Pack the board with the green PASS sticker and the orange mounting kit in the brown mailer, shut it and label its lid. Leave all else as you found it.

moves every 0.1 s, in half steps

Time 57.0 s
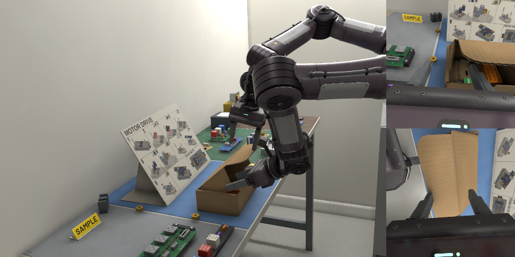C516 R534603547481598509412479543069e607511577 L522623520420544541545499589075e543532441

L495494463487526494500e510506399
L484496460486528497500e512514388
L482496460487530499500e521502406
L483496461486532497500e527490415
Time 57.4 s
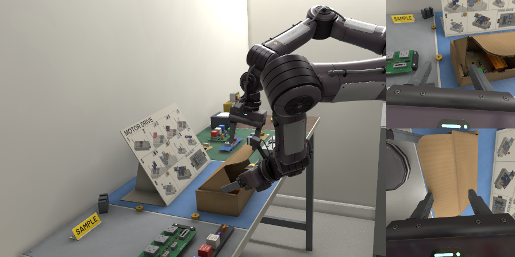C516 R534603546481598509412479543070e607511577 L519622511431551552563506577075e546531419

L484500467483532496500e528492421
L487500475483532496500e528496435
L488502489484532493500e520494457
L492504503484532493500e510500482
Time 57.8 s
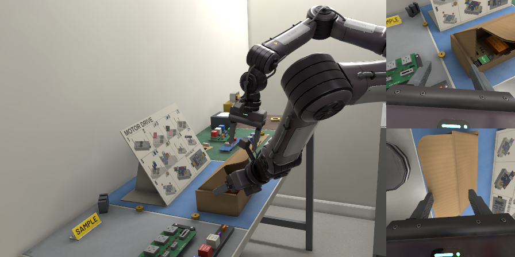C516 R534603546481598509412479543069e607511577 L516622505447560560580512558075e552530405

L492504514483532496500e500500500
L493504519483532496500e492500514
L494504520484532493500e490500518
L496504519484530493500e486502527
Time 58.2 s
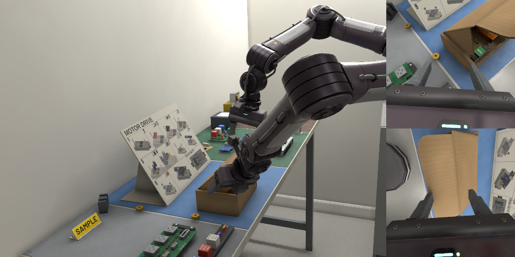C516 R533603546481598509412479543070e607511578 L513624509466569563593514535075e552530405

L496504519482530495500e484504534
L494504520483532496500e482504539
L494506520485532495500e482504542
L496504519484532493500e482508547
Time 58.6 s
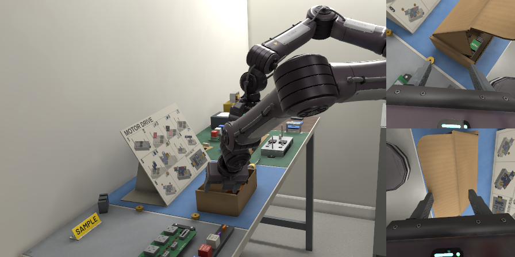C516 R534603546481598509412479543069e607511578 L511625513484578560599513509075e549530412

L495502518482532495500e481506549
L495504518483532496500e482508558
L495504518483532496500e483502563
L495504518483530496500e485496573
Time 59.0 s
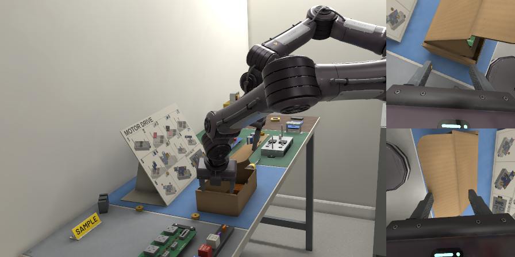C516 R534604547481598509412479543069e607511578 L510627517501586551598509483075e545531423

L493500519485530495500
L493504516485532495500
L495510515486526497500
L499516517489520497500e501520573
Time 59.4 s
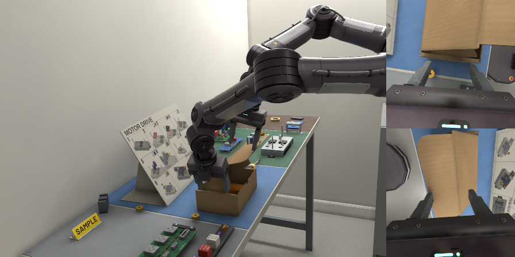C516 R534603547481598509412479543070e607510578 L508628521515590540592502461075e544529440

L504524514492512498500
L506526510
L505522504
L504520500
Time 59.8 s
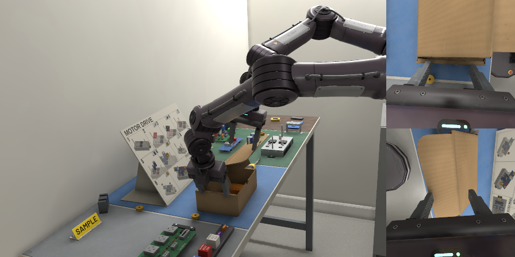C516 R534603547481598509412479543069e607511578 L508633523518592536590500456075e544533447

L503514498
hold
hold
R499500503504498507500
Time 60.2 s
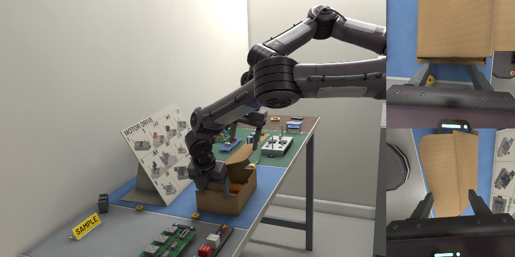C516 R534603546481598509412479543070e607511577 L508634523517591537590501456075e544534446

R502498503508498516500 L503514498
R503496505510498524500
R504496507514498529500e513488513
R504500507516498533500e509488506
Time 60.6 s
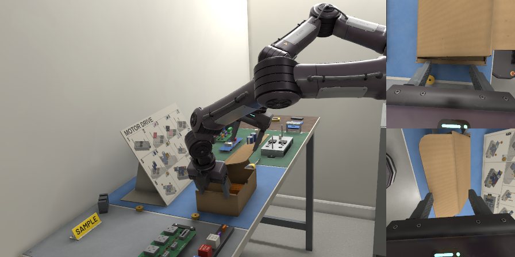C516 R535602547465592516417461539070e610509581 L508634523517591537590501456075e544534446

R507506503516498533500
R507516500514500529500
R503524501512500523500
R497534502509500514500
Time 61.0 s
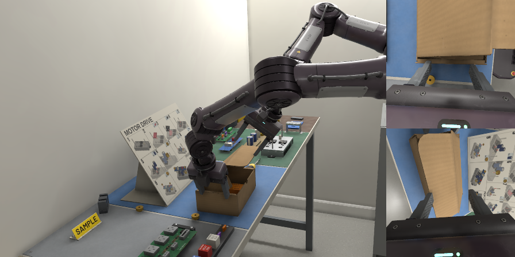C516 R536605547445580525427440534070e610509581 L508634523517591538590502456075e544534446

R489540505502500503500
R484538508497500492500
R482534509492500484500
R484532508488500477500e492514495
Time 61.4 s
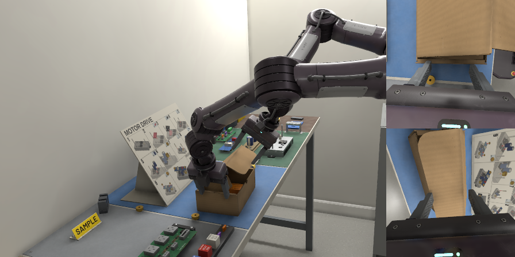C516 R533613548449583523425444535070e607514580 L508634523517591538590502456075e544534446

R484528508487500472500e489516490
R485522507487500472500
R485522507487500472500
R484522508490500480500
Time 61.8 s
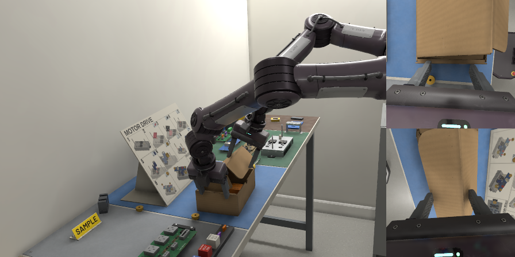C516 R530619549468594515415465539070e605518578 L508634523517591538590502456075e544534446

R484520508494500487500
R484522508496500490500
R484524508495500492500
R485526507495500492500
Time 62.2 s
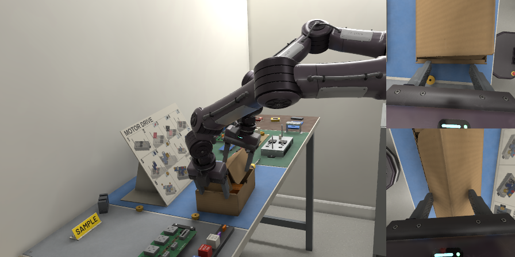C516 R527623551476596511412473540070e602522575 L508634523517591538590502456075e544534446

R492524505496500490500
R501522502496500490500
R506522499495500492500
R511522495496500493500
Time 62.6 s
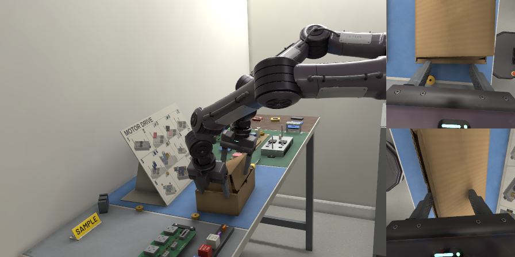C516 R526627551483598508411481541070e600526572 L508634523517591538590502456075e544534446

R513520494
R510514496
hold
hold
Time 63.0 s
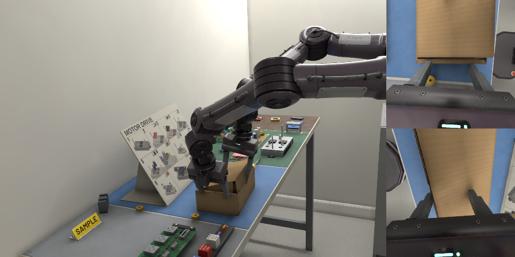C516 R528629550484598508411482541070e600527572 L508634523517591538590502456075e544534446

R515506493497500495500
R524508490495500492500
R528510487495500489500
R526512488495500489500
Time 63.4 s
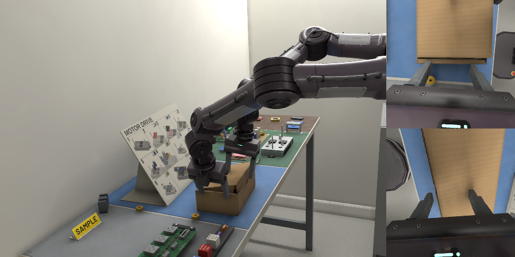C516 R530630549487599506410486541070e600527573 L508634523517591538590502456075e544534446

R521514492
R516516495497500495500
R511518495
R508516497e496510493
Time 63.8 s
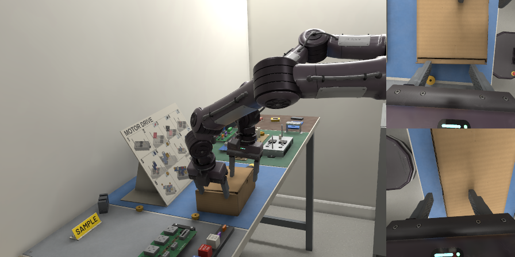C516 R533633548491600504410490542070e600529573 L508634524517591538590502456075e544534446

R506512499e497506495
R504506500e497504495
Re498504497
hold
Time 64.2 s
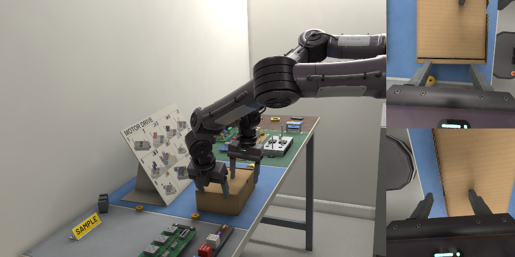C516 R534634547491600504410491542070e600529573 L508634524517591538590502456075e544534446

R503498501499500498490 L504510495496500498460
R504480502 L504496495496500498460
R503456505500500500500 L503476493496498498460
R509428514 L501444490
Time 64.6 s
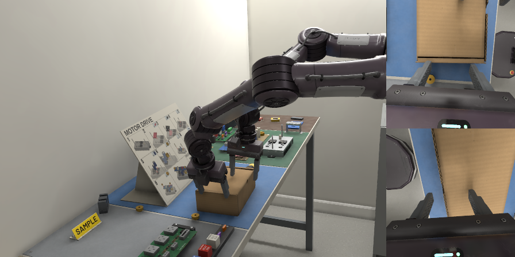C516 R534630548492600504410491542069e601527574 L507632523518591536590500456075e544533446

R515412524501500502500e523444521 L501420483
R518414543501498506500 L503414479500500500464
R516430563505498511500 L503416479498500501500
R511458585506498517500 L509424478494500501500
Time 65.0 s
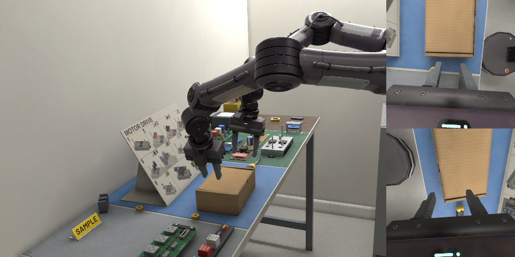C516 R536614555488599505410487541060e609515582 L507616519517592536590501456035e545522439

R510480598508498521500 L519434474492500503500
R511488604509498522500 L521452477492500503500
R512488601508496524500e560494554 L519468481492502503500
R512488599508496524500e562500551 L512484490
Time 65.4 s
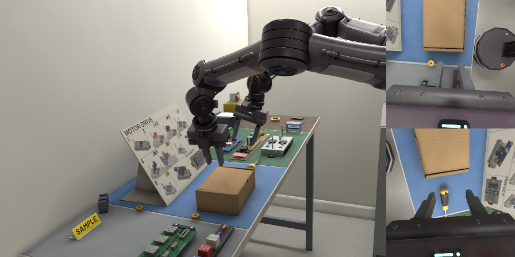C516 R538609577472596511412470538060e623512596 L510604514515594532590500456028e547515434

R510488598510498524500e568524556 L505494497
R511490600510498524500e572546559 L503500498500500500500
R512490601509498522500e577544551
R512488601509498522500e575542540
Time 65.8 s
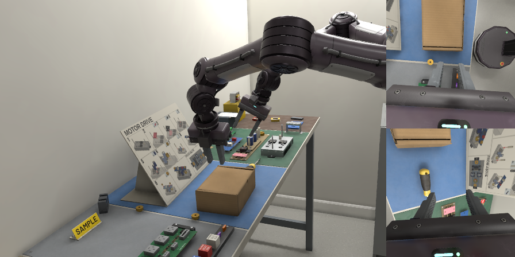C516 R540607602454587517419451533060e640519609 L511602513515594530590500456028e547514433

R511486600510496524500
R511486597509496525500
R510484595509496525500
R511484597510498524500
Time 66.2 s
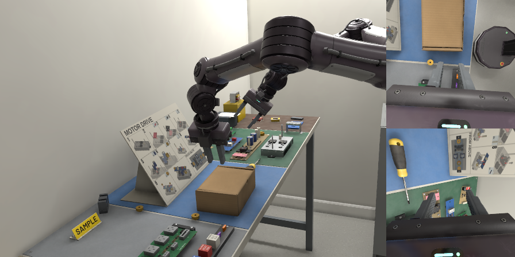C516 R542604621440577520428436527060e657525615 L511602513515594530590500456028e547514433

R511486597509498522500
R512486594509498522500
R511484590509498522500
R509486570507498519500
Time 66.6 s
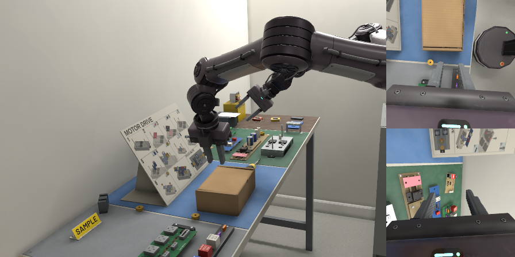C516 R544601646426562525441422520060e667531616 L511602514515594530590500456028e547514433

R507490545506498513500
R503494519
hold
hold
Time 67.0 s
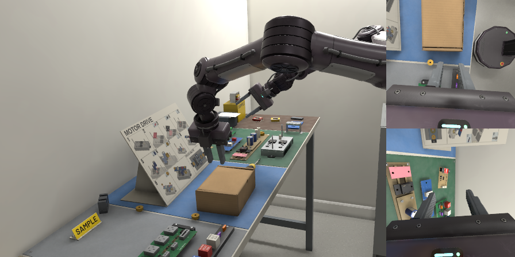C516 R545600653422557526445418518060e668532616 L511602514515594530590500456028e547514433

hold
hold
R503498498
R502496496 L499498498
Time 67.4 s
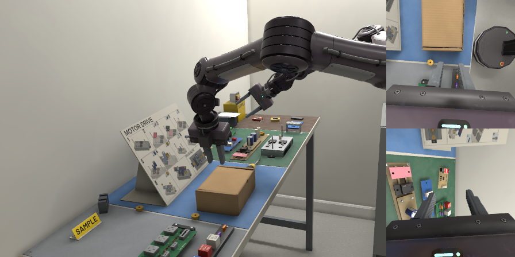C516 R545600653422557526445418518060e668532616 L511602514515594530590500456028e547514433

R503496493
hold
L501500497
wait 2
B501499499
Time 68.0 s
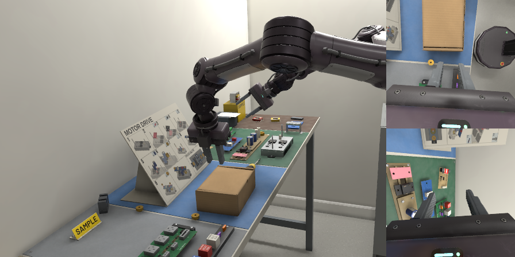C516 R545600652422557526445418518060e669532616 L510602514515594530590500456028e547514434

B506494497
B513487494
B519480491
R498506508498500501500 B525473488
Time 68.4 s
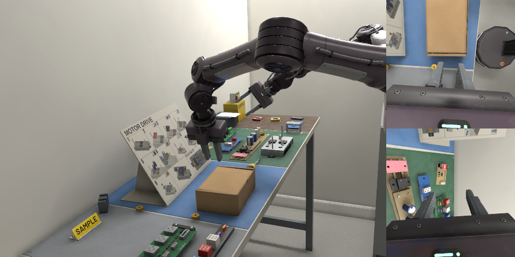C516 R546599659423557527446418518060e668532623 L509602522515594531589500454028e544515443

B531467486
B536463483
B539460482
B541457481
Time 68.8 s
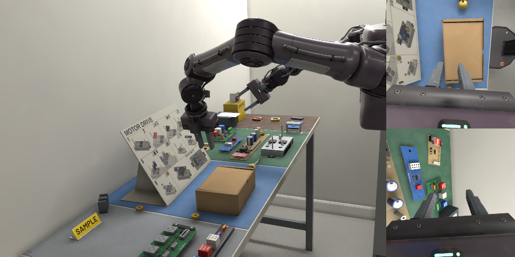C516 R547600684424557530447418521060e669532643 L505603548517594529587500450028e535514470

B542456480
B543456479
B542456480
B540458481
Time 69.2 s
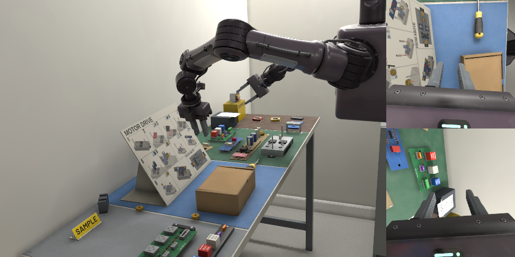C516 R553600721426557535449418525060e671532669 L501603588519594528583500444028e527514504

B537461483
B533466485
R502494492 B528471487
B522477489
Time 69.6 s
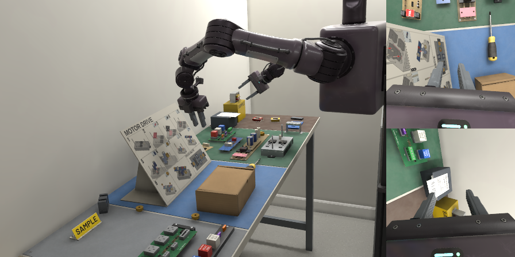C516 R558600746428557539450418528060e674532688 L500603616520594527580500440028e521514530

B516483492
B509490495
hold
hold
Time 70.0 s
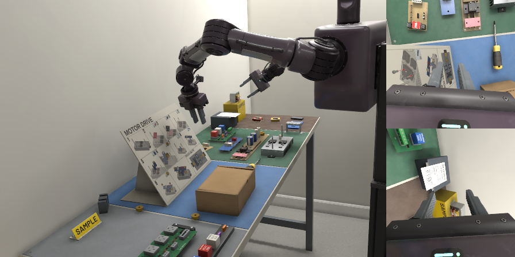C516 R561600755428557540450418528060e676532695 L500603626520594526579500439028e520514539

hold
hold
hold
hold
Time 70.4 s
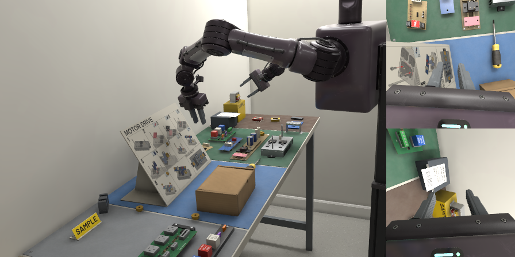C516 R561599753428557540450418528060e675532694 L500602624520594527579500439028e520514539

hold
hold
hold
hold
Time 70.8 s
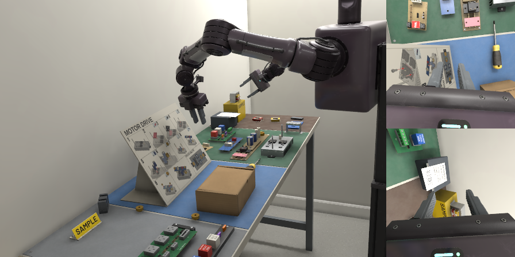C516 R561600754428557540450418528060e675532694 L500603625520594527579500439028e520514539

R503518498
R504544500
R504568500
R503576501
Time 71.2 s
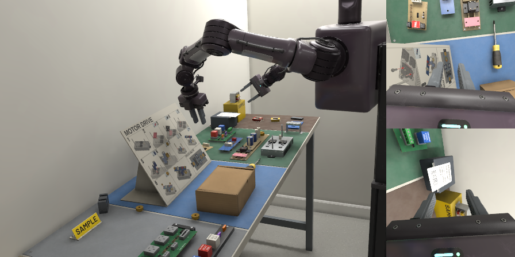C516 R561606754428557540450418528060e673535695 L500602625520594527579500439028e520514539

R503564498
R502542496
R501520494
hold
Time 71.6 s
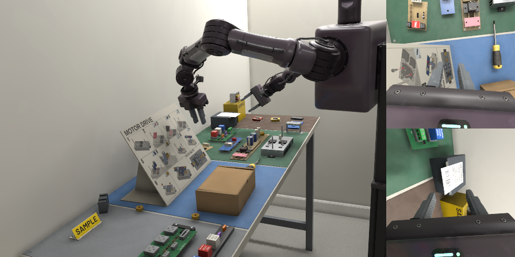C516 R561620754428557540450418528060e669539696 L500603625520594527579500439028e520514539

hold
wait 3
R501496497
R498496497
hold
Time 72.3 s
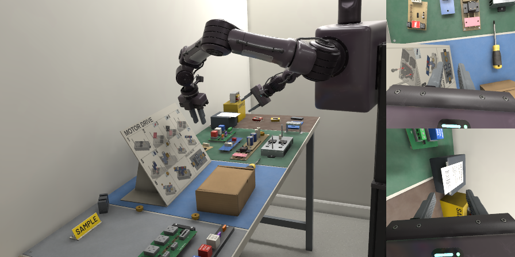C516 R561620754428557540450418528060e669539696 L500602625520594527579500439028e520514539

R501496497
hold
hold
R485508502502498499500
R468518509
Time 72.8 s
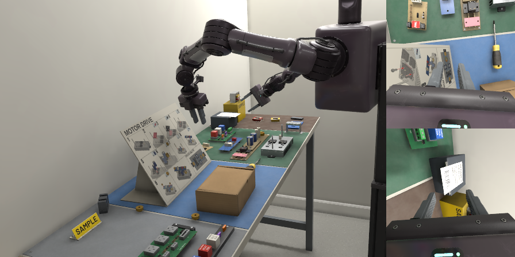C516 R560620755428557540450418528060e667540696 L500602625520594527579500439028e520514539

R461524510499498498500
R463524512
R467520511
R471518511
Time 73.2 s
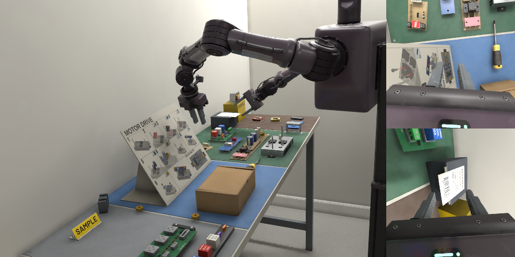C516 R551626758428558539449418528060e656544696 L500603625520594527579500439028e520514539

R478516509
R482514509
R489506505
hold
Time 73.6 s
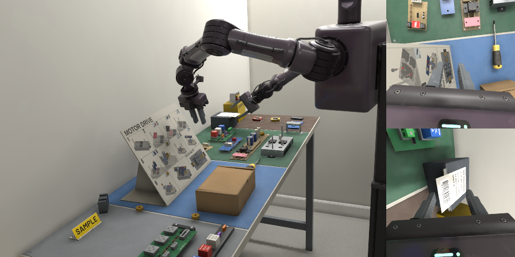C516 R547630761428558539449418528060e649548695 L500602625520594527579500439028e520514539

R501496497
hold
R502498496501500502460
R502498496500500500460
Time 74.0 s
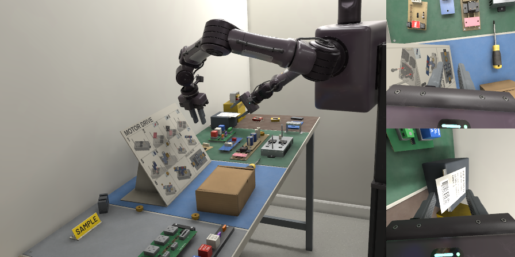C516 R547630761428557539450418527060e649548695 L500602625520594527579500439028e520514539

R501498497500500500460
R501496497
R502496496502500499460
R502496496502500499464
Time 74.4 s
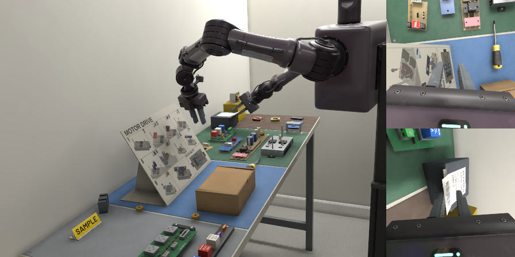C516 R547630761428558539449418527021e649548695 L500603625520594527579500439028e520514539

hold
hold
hold
hold
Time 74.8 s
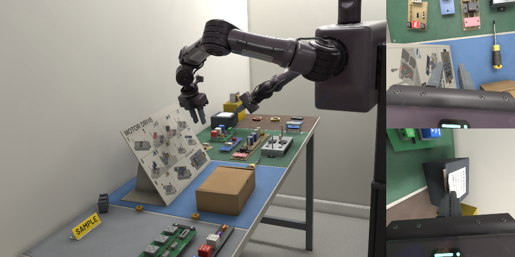C516 R547630761428558539449418527000e649548695 L500602625520594527579500439028e520514539

R501494497
R496484500
R490472504
R485466507
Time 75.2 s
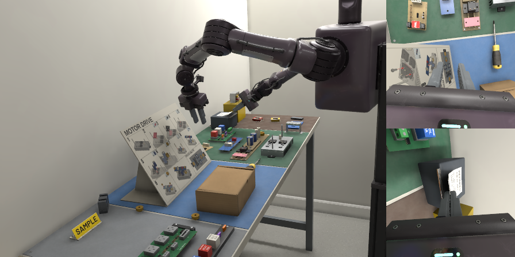C516 R546626762428558539449418527000e649547695 L500602625520594527579500439028e520514539

R484470505
R486468504
R486464504
R488464503
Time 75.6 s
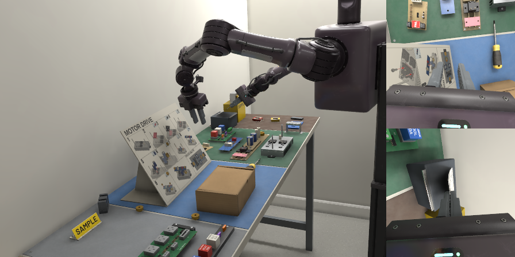C516 R542621763428558539449418527000e647544695 L500603625520594527579500439028e520514539

R488460503
R488452503
R489438502
R493426500
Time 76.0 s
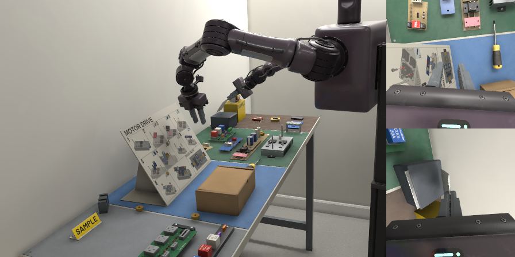C516 R539608765428558539449418527000e647540695 L500603625520594527579500439028e520514539

R496418493
R495424470e510460501
R490436443500502500500e516460499
R487462419500504500500
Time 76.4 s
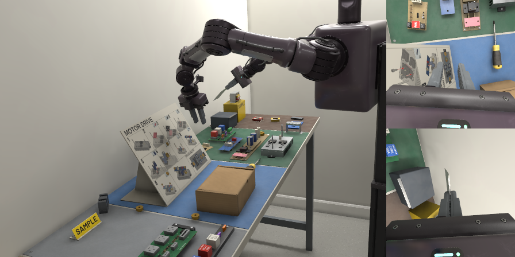C516 R537593757429557540450418528000e652531696 L500603625520594527579500439028e520514539

R487488404500504500500
R486500398500504500500
R486502398
R486500398500502500500e487492499
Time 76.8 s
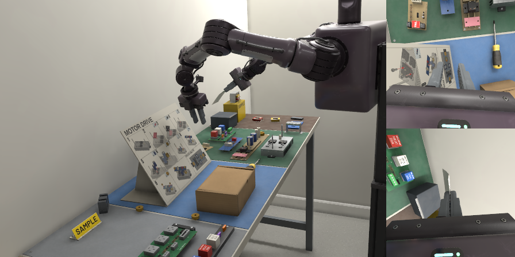C516 R534593735430558542450418529000e656530696 L500603625520594527579500439028e520514539

R486502398500504500500
R486502398500504500500
R486500398500504500500
R487502397500504500500e459498495
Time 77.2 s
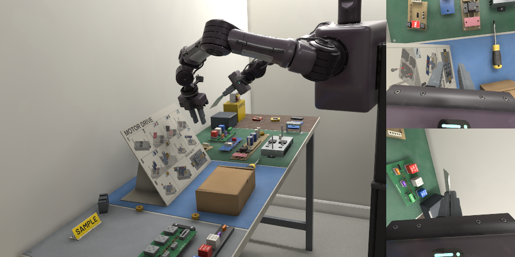C516 R531594712431557544452418531000e652529695 L500603625520594527579500439028e520514539

R487502397e451494493
R486502398500504500500e443496488
R486500398
R488502399500504500500
